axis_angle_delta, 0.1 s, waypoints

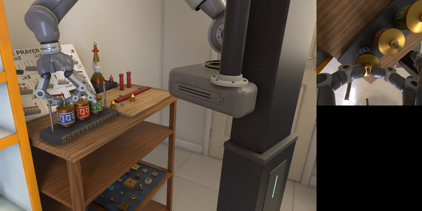R 418 397 118, -5 -10 -99, -46 -88 12, 9, tips 0 -19 158, 30 95 176, 0 13 160, -30 99 175. Base. Camera -381 669 396, 71 -62 -34, -65 -76 2

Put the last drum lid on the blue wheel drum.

position: -0.1 0.0 -0.2; rotation: -0.16 0.72 0.68 0.2; gripper: 0.0; thumb: 0.0 0.5 -0.2; index: 0.0 0.0 0.0; middle: 0.0 -0.7 -0.4; ring: 0.0 0.0 0.0
base: 0.0 0.0 0.0
